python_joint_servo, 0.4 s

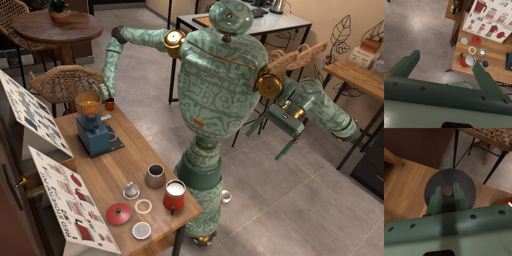R joints 61 83 -111 102 45 -76 -22, 283 -628 75, 12 -67 -73, -98 -21 2, 22. L joints 10 79 30 136 123 -103 -119, 378 342 463, 62 -22 -75, -29 -96 4, 110. Torso joints 419. Base. Camera 1052 425 1005, -69 -35 -63, -54 83 14
right.servo_j([1.064, 1.453, -1.939, 1.772, 0.784, -1.333, -0.384])
right.gripper.move(0.022)
left.servo_j([0.166, 1.376, 0.528, 2.374, 2.147, -1.806, -2.083])
left.gripper.move(0.110)
torso.move(0.419)
base.move(0.000, 0.000, 0.000)

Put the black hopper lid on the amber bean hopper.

right.servo_j([1.186, 1.618, -1.784, 1.950, 0.906, -1.422, -0.673])
right.gripper.move(0.013)
